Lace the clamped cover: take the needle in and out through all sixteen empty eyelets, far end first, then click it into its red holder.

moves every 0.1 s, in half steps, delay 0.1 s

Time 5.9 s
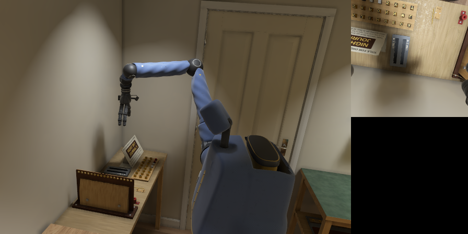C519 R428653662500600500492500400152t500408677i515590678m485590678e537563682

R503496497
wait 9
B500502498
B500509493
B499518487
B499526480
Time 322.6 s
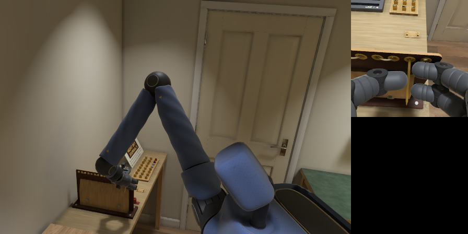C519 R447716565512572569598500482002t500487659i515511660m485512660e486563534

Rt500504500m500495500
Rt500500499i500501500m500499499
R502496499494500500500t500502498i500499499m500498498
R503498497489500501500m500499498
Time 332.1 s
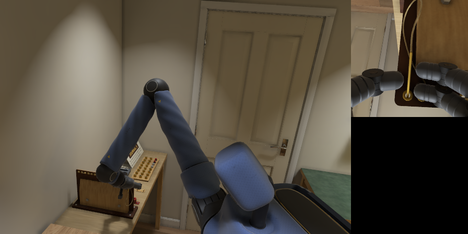C519 R451717565513566574402500518013t500481659i515517660m485517660e485572542

R501506488498500501500e488500491
R499514479494500500500e484492482
R497520470491500502500e478486472
R495520470489500503500e481486470
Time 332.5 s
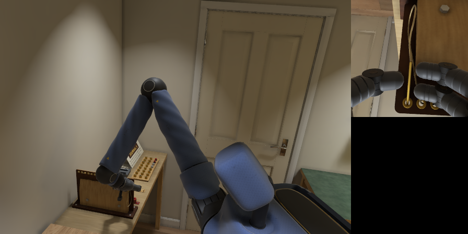C519 R451720562513568572402500518013t500481659i515517660m485517660e482570539

R496516476491500502500e486490482
R499508485494500500500e495498495
Re501502502
R503498497498500501500
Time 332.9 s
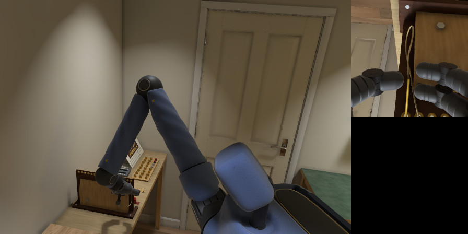C519 R450723557513571569402500518013t500481659i515517660m485517660e478567533

hold
hold
hold
hold
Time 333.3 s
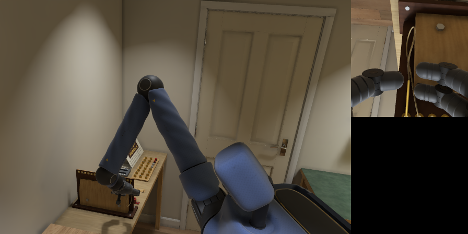C519 R450723557513572568402500518013t500481659i515517660m485517660e479567533

Rt500502500i500499500m500499500
R502498500t500506500i500495500m500495500
hold
R504498501t500505500i500495500m500495500
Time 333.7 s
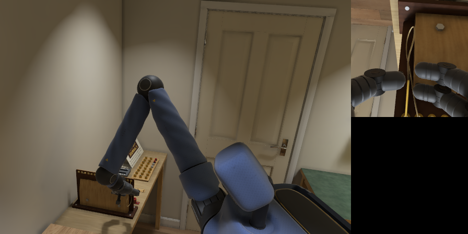C519 R450723557513572568402500518005t500486659i515514660m485514660e479567533

Rt500504500i500495500m500495500
R502496499t500503500i500495500m500495500
Rt500504500i500495500m500495500
Rt500500499i500499499m500499499
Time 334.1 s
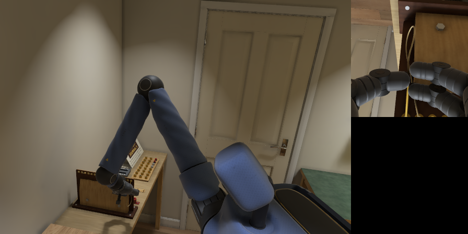C519 R450723557513572568402500518000t500490659i515508660m485509661e479567533

Rt500503498i500498498m500497498
Rt500503498i500498499
hold
hold
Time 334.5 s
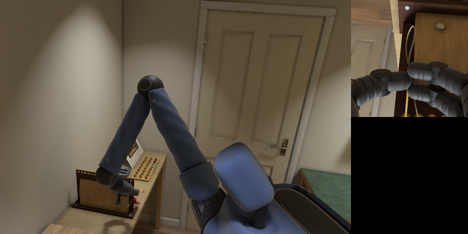C519 R450723557513572568402500518000t500490658i515506659m485509660e479567533

R503496497
R502488492504500501500
R500480490506500500500m500497499
R500472498509500498500
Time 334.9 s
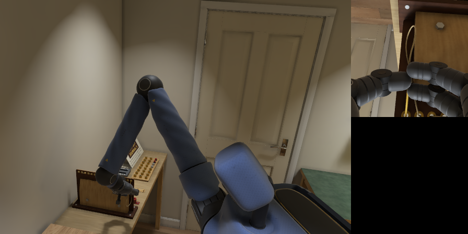C519 R450722557512570570402500518000t500491658i515506659m485508660e477566531

R504468509511500497500t500502498i500499499m500496498
R508466518513500497500
R509466523515500498500t500502499
R510472527515502499500
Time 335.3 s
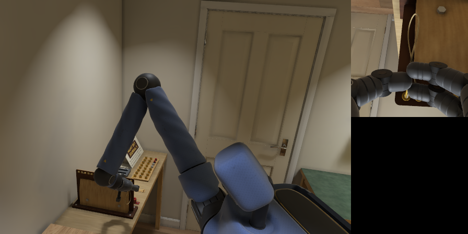C519 R451715560514563576402500518000t500492657i515506659m485508661e475563526

R508480527513502499500
R506486518509500498500
R504490509m500497498
Rt500501500
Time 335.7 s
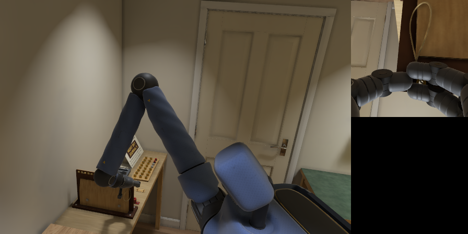C519 R451712565515559580402500518000t500492657i515506659m485508660e473563524

Ri500500501m500498499
R502496499t500500501
hold
hold
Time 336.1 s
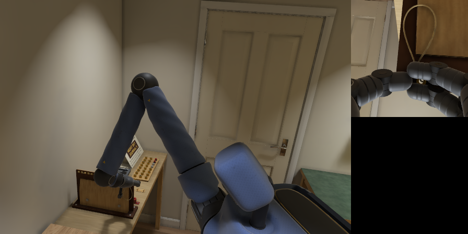C519 R451712565515558580402500518000t500491658i515506660m485507660e473563524

Rt500501499
hold
hold
Rt500498500i500503500m500501499
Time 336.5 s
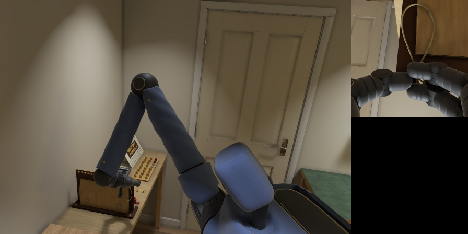C519 R451712565515558580402500518000t500492658i515506660m485507660e473563524

Rt500493501i500508501m500506500
Rt500490501i500510500m500509500
Ri500508500m500508500
Rt500496500m500505500
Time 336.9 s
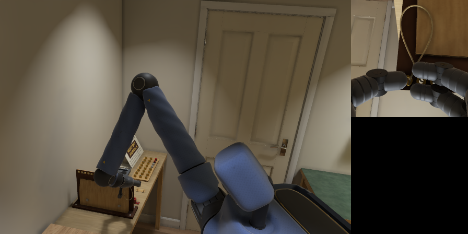C519 R451712565515558580402500518009t500483659i515515660m485515660e473563524

hold
hold
hold
hold
R502496499498500501500
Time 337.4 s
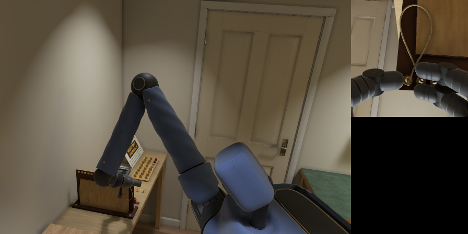C519 R451712565515558580402500518013t500482659i515517660m485517660e473563524

R503490497489500503500e542486523
R503482495481500503500e576474533
R503476495476500504500e594464529
R503474495474500506500e604466530
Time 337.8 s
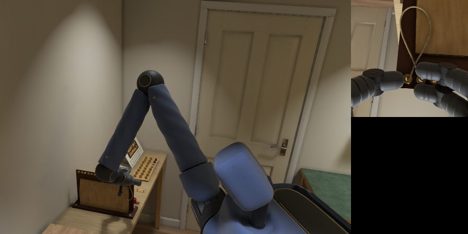C519 R451710565514566574402500518013t500482659i515517660m485517660e487557529

R501474494472500505500e610476540
R503476497470500505500e612490548
R502480499469500507500e610498548
R503484503468500506500
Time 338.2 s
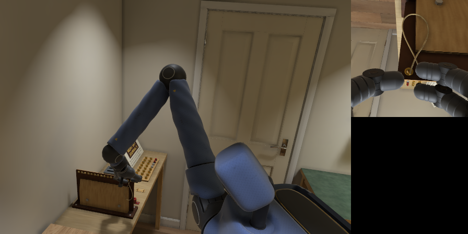C519 R452706564511581558402500518013t500482659i515517660m485517660e511553537

R504486509466500506500
R505488512465500508500
R505488512463500507500
R505490514463500507500
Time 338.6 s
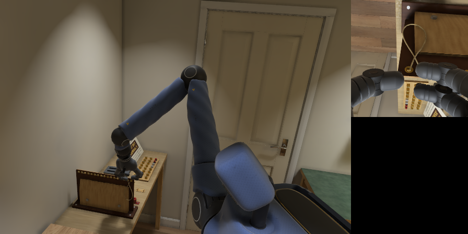C519 R452704565506593535402500518013t500482659i515517660m485517660e534556546

R503490513463500507500
R505490514463500507500
R505492514463500507500
R505496514463500507500e542538531
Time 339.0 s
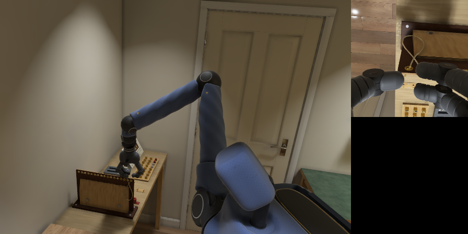C519 R452703567501600509402500518013t500482659i515517660m485517660e549563553

R506498516463500507500
R506498516465500508500
R506500516465500508500
R506504516464500505500
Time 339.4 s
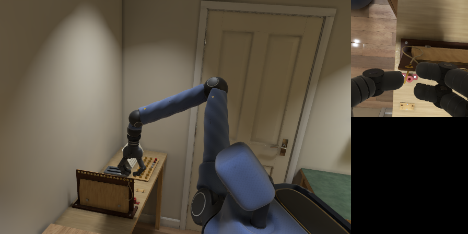C519 R453703570496598481402499518013t500482659i515517660m485517660e557571559

R504504516464500505500
R503510513463500507500
R503518511463500507500
R502532509463500507500
